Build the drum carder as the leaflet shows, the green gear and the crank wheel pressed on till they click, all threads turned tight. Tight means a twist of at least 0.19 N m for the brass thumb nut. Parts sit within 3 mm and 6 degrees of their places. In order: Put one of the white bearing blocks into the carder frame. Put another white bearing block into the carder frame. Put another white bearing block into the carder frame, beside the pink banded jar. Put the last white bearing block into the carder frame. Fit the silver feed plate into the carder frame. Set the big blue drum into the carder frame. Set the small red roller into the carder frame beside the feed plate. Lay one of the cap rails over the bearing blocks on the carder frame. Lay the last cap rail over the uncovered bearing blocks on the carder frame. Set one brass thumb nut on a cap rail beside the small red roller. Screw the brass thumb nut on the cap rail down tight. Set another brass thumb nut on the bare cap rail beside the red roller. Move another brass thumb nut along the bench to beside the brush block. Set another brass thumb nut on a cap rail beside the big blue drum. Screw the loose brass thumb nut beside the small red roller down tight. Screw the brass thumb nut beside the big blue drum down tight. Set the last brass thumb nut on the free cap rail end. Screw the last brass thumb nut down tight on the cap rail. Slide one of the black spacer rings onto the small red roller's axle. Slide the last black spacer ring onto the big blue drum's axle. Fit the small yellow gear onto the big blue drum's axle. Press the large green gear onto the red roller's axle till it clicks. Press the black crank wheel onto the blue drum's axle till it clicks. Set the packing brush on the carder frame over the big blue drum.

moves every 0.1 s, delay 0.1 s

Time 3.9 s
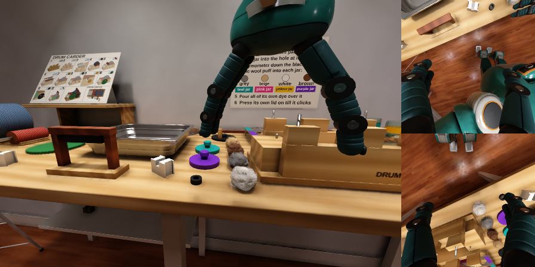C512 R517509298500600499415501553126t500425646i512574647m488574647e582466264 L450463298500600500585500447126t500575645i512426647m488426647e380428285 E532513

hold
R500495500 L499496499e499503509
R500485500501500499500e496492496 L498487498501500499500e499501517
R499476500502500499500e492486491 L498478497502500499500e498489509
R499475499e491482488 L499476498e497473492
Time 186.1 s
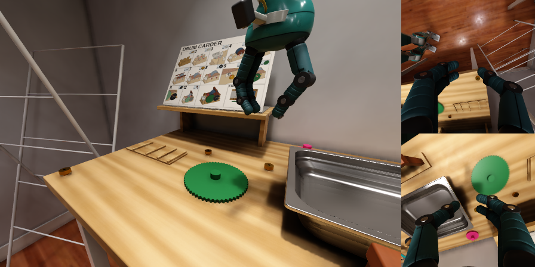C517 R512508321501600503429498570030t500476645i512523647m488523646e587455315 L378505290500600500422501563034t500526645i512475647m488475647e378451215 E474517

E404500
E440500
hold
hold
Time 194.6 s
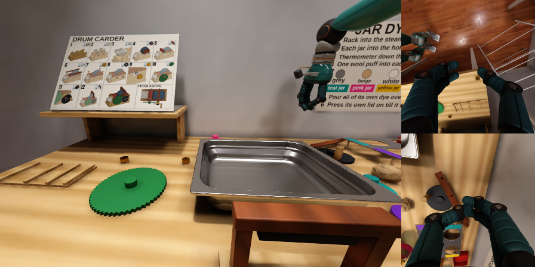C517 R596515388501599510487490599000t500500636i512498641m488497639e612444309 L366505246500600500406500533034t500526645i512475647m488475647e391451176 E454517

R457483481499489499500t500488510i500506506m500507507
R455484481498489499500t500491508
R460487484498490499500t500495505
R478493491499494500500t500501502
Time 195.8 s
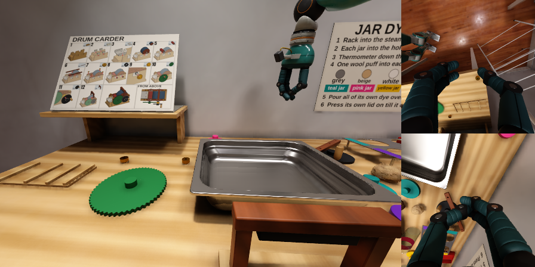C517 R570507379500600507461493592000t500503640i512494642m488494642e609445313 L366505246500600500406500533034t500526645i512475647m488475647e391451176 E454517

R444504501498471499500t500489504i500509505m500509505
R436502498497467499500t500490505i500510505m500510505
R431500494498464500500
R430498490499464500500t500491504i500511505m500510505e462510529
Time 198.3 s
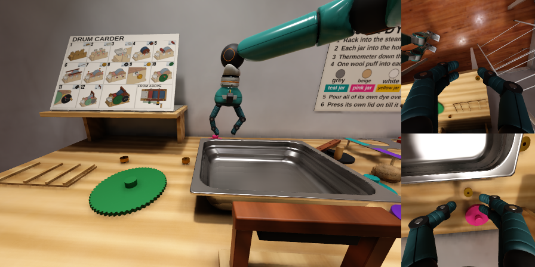C517 R521538379496600500400496509041t500470644i512528648m488528648e583463336 L366505246501600500406500533034t500526645i512475647m488475647e391451176 E454517

Rt500502501i500499499m500499499
Ri500499500m500499500
Ri500499500m500499500
hold
Rt500501500
Ri500499499m500499499
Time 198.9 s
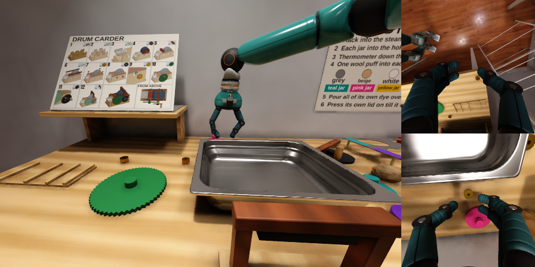C517 R521539379496600501400496509035t500473645i512525646m488525646e583463336 L366505246501600500406501533034t500526645i512475647m488475647e391451176 E454517

hold
Rt500501501
hold
R500507500
R500520500
R500529499e495508503
R499529499e494508503
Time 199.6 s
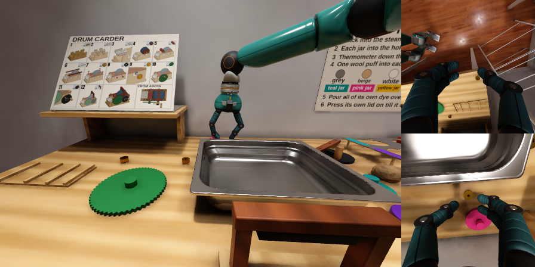C517 R521544379496600500400496509034t500474646i512525646m488525646e582465337 L366505246501600500406500533034t500526645i512475647m488475647e391451176 E454517

R499521500
R500510500
hold
R500500500
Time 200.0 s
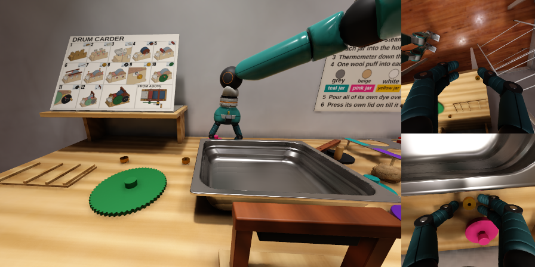C517 R521551378496600501400496508034t500474646i512525646m488525646e580467337 L366505246500600500406500533034t500526645i512475647m488475647e392451176 E454517

hold
Rt500506499i500496500m500496500
hold
Ri500496500m500496500
Rt500504500i500496500m500496500
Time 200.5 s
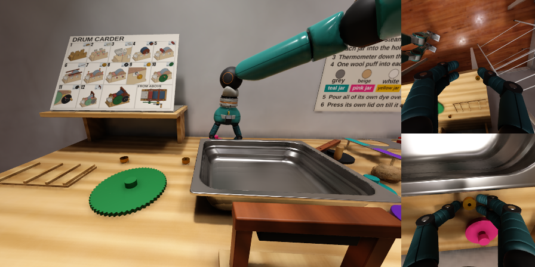C517 R521552378496600501400496508026t500479645i512522646m488522646e581467337 L366505246501600500406501533034t500526645i512475647m488475647e392451176 E454517

Rt500504500i500496500m500496500
Ri500496500m500496500
Rt500504500i500496500m500496500
Rt500499500i500501500m500496500
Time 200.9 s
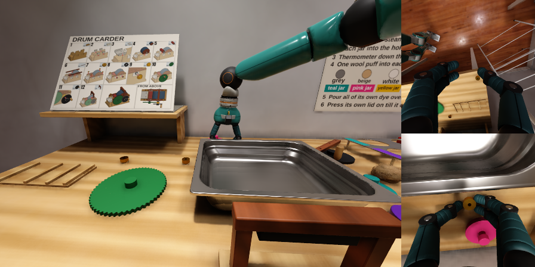C517 R521551378496600501400496508018t500482645i512518647m488517646e581467337 L366505246501600500406501533034t500526645i512475647m488475647e392451176 E454517

Ri500501500m500496500
Rt500504498i500496499m500497499
Rt500513495i500490497m500492497
Ri500490497
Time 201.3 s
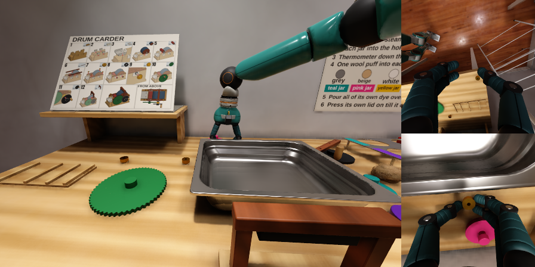C517 R521552378496600501400496508016t500483645i512518646m488515646e581467337 L366505246501600500406501533034t500526645i512475647m488475647e392451176 E454517

Rt500510497m500494498
Rt500511496i500490497m500493497
Rt500513495i500488496m500491496
hold
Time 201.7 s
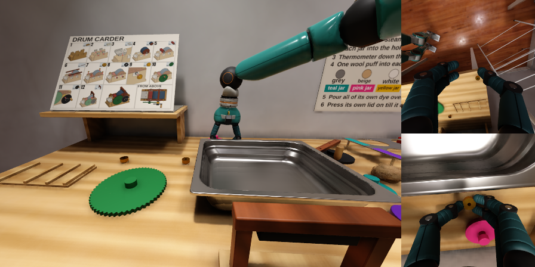C517 R521552378496600501400496508014t500484645i512517646m488514645e581467337 L366505246501600500406500533034t500526645i512475647m488475647e392451176 E454517

Rt500514494i500487495m500490496
R500492500m500491497 Lt500508500i500492500m500492500
R500477500 Lt500517500i500483500m500483500
R500461499 Lt500524500i500476500m500476500
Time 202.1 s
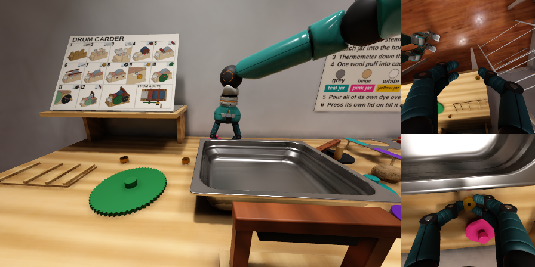C517 R521547378496600501400496509014t500484645i512517646m488514645e581466337 L366505246501600500406501533046t500533646i512469647m488469647e392451176 E454517

R499452499t500515494 Lt500527500i500472500m500472500
R496450498i500487495m500490496 Lt500525500i500473500m500473500
R491452495i500486495 Lt500518499i500482499m500482499
R485455492t500517492i500485494m500488495 Lt500510500
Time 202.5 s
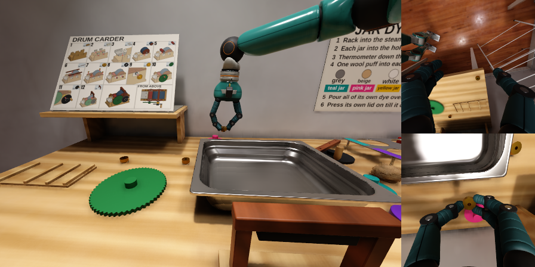C517 R518524377496600501400496509014t500484645i512517646m488514645e583459335 L366505246501600500406500533110t500564646i512437647m488437647e392451176 E454517

R478460490t500519492i500483494m500487495 Lt500504500
R470465487499500499500t500519491e478492506 Lt500501500
R464469485e472492507
R459471483500500499500i500483493
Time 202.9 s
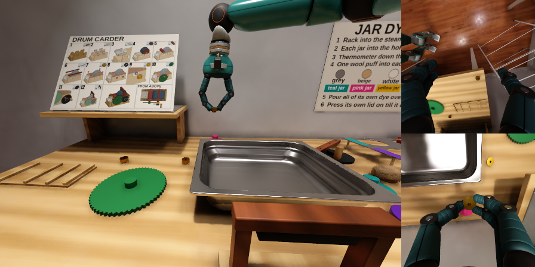C517 R504509371497600500400497509014t500485644i512517646m488514645e575456337 L366505246500600500406500533113t500566646i512435646m488435647e392451176 E454517

R456474482500500499500
R454477483
R452478484
R463484489
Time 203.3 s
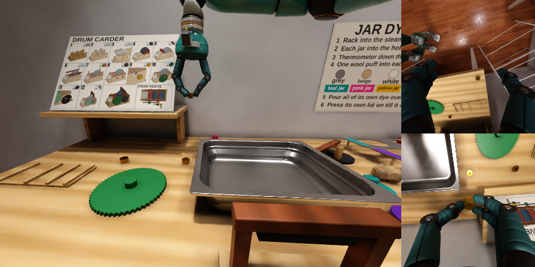C517 R485499364498600500400498509013t500485644i512517646m488514645e558454340 L366506246500600500406501533114t500566646i512435646m488435647e392451176 E454517

R482492495
R497498499500500500500
hold
hold
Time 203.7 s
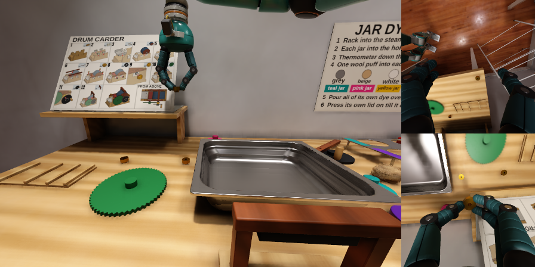C517 R482498364498600500400498509013t500485644i512517646m488514645e553454340 L366505246500600500406500533114t500566646i512435646m488435647e391451176 E454517

hold
hold
R500501501 L500501500
hold
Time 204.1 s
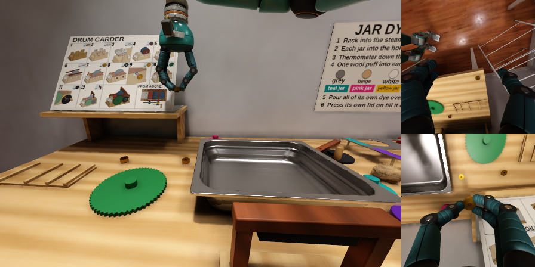C517 R482499364498600500400498509013t500485644i512517646m488514645e553454340 L366506246500600500406500533114t500566646i512435646m488435647e392451176 E454517

hold
hold
B500500499
B497500492
B491500480
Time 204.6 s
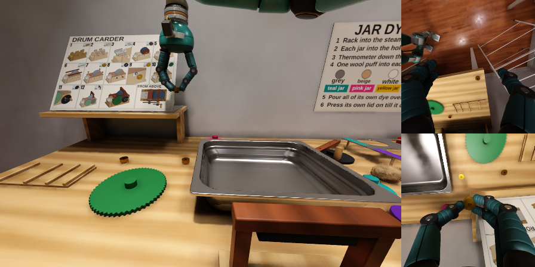C517 R482499364498600500400498509013t500485644i512517646m488514645e553454340 L366506246501600500406501533114t500566646i512435646m488435647e392451176 E454517

B484501465
B477502452
B472502441
B469503432
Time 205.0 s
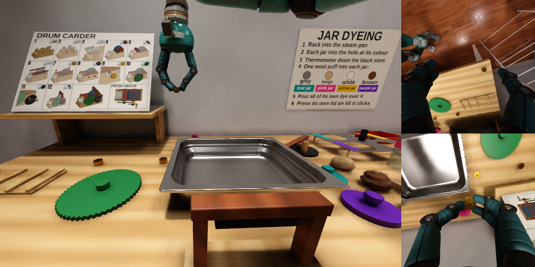C517 R482499364498600500400498509013t500485644i512517646m488514645e553454340 L366506246501600500406501533114t500566646i512435646m488435647e392451176 E454517

B467503427
B467503426
B468503428
B469503432
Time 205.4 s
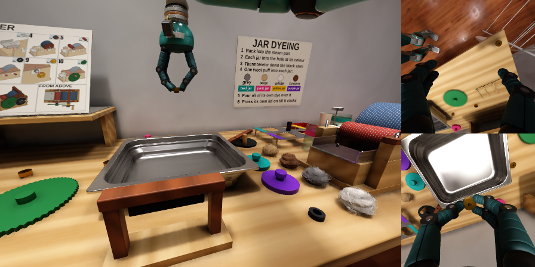C517 R482499364498600500400498509013t500485644i512517646m488514645e553454340 L366506246501600500406501533114t500566646i512435646m488435647e391451176 E454517

B473502440
B478502451
B483501463
B489501477
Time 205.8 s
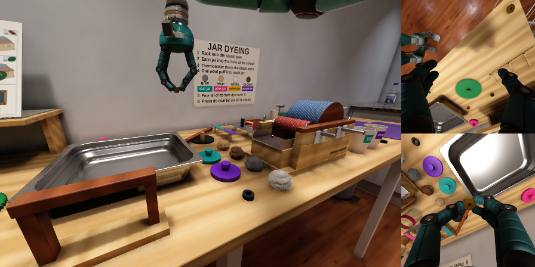C517 R482499364498600500400498509013t500485644i512517646m488514645e553454340 L366506246500600500406500533114t500566646i512435646m488435647e391451176 E454517

B496500490
B501499494
L498501501 B502497489
B502494479
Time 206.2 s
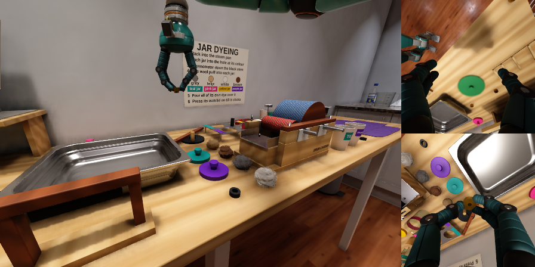C517 R482499364498600500400498509013t500485644i512517646m488514645e553454340 L366506246501600500406501533114t500566646i512435646m488435647e392451176 E454517

B502492470
B502490462
B502488455
B503487448
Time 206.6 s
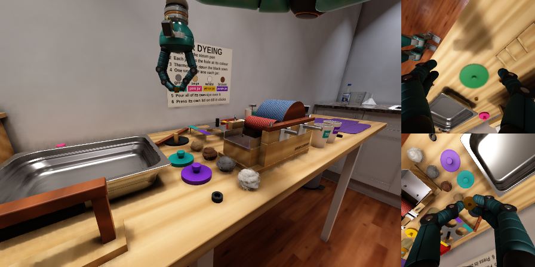C517 R482499364498600500400498509013t500485644i512517646m488514645e553454340 L366506246501600500406501533114t500566646i512435646m488435647e392451176 E454517

B504485442
B504483436
B504482431
B504481426
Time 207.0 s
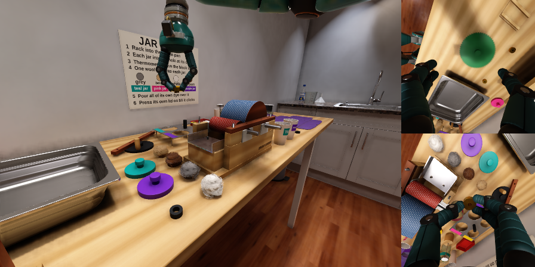C517 R482499364498600500400498509013t500485644i512517646m488514645e549454340 L366506246501600500406501533114t500566646i512435646m488435647e392451172 E454517

Rt500518492i500482493 B504480422
B504479419
B505479418
B505479417
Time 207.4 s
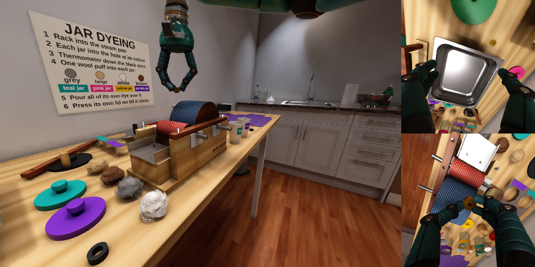C517 R482499364498600500400498509013t500485644i512516646m488514645e549454340 L366506246501600500406501533114t500566646i512435646m488435647e392451171 E454517

B505478416
B504478417
B504479419
B504480422
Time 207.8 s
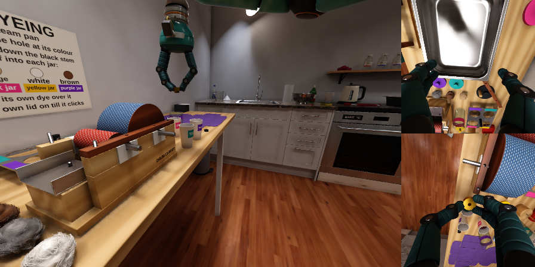C517 R482499364498600500400498509013t500485644i512516646m488514645e549454340 L366506246501600500406501533114t500566646i512435646m488435647e392451171 E454517

B505481425
B505482429
B504483434
B503484439
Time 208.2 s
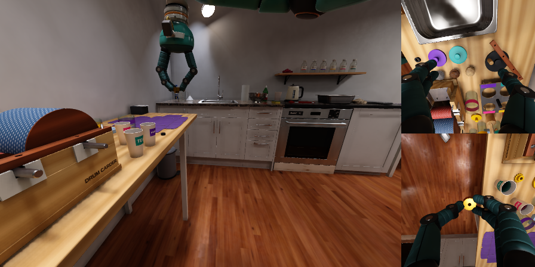C517 R482499364498600500400498509013t500485644i512516646m488514645e553454340 L366506246501600500406501533114t500566646i512435646m488435647e392451176 E454517

B503486446
B503488453
Rm500488496 B503490460
B502492468
